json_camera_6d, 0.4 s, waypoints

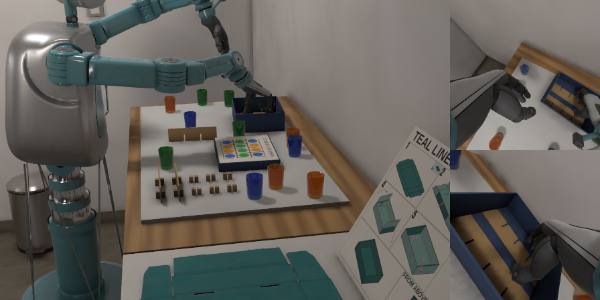R 117 -113 1967, 2 95 32, 95 -12 28, 32, tips 16 13 117, 16 77 109, 6 44 73. L -10 -355 2084, 12 91 -41, -40 -33 -86, 22, tips 15 -28 124, 21 -65 125, 4 -65 125. Base. Camera 613, -3 -94 -34
{"right": {"position": [0.117, -0.113, 1.967], "rotation": [-0.304, -0.295, 0.906, 0.952, -0.119, 0.281], "gripper": 0.032, "thumb": [0.016, 0.013, 0.117], "index": [0.016, 0.077, 0.109], "middle": [0.006, 0.044, 0.073]}, "left": {"position": [-0.010, -0.355, 2.084], "rotation": [0.910, -0.263, -0.321, -0.398, -0.331, -0.856], "gripper": 0.022, "thumb": [0.015, -0.028, 0.124], "index": [0.021, -0.065, 0.125], "middle": [0.004, -0.065, 0.125]}, "base": [0.000, 0.000, 0.000]}

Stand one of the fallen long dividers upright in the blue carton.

{"right": {"position": [0.123, -0.115, 1.975], "rotation": [-0.147, -0.325, 0.934, 0.989, -0.078, 0.129], "gripper": 0.033, "thumb": [0.015, 0.014, 0.110], "index": [0.016, 0.079, 0.108], "middle": [0.006, 0.044, 0.074]}, "left": {"position": [-0.010, -0.355, 2.085], "rotation": [0.910, -0.263, -0.321, -0.398, -0.331, -0.856], "gripper": 0.022, "thumb": [0.015, -0.028, 0.124], "index": [0.021, -0.065, 0.125], "middle": [0.004, -0.065, 0.125]}, "base": [0.000, 0.000, 0.000]}
